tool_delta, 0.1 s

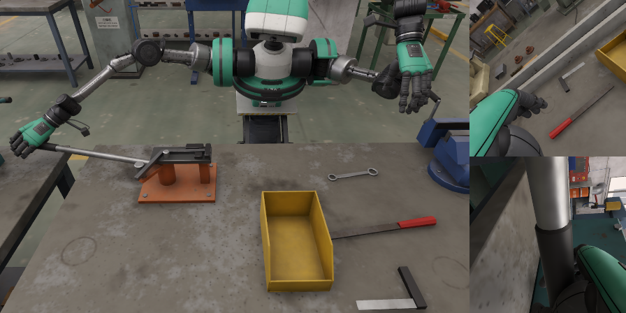R -727 653 816, -73 69 1, -15 -15 -98, 21, tips 17 28 124, 21 64 125, 4 65 125, -12 65 122, -27 67 109. L 425 381 710, -1 100 -1, -2 1 100, 96, tips 15 12 123, 21 -106 124, 4 -106 125, -13 -107 122, -28 -104 102. Camera 707, 0 64 77, 100 0 0

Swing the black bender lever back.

R506511500504500500485t499523495i500500500m500500500r500500500l500500500 L500500500500500500500
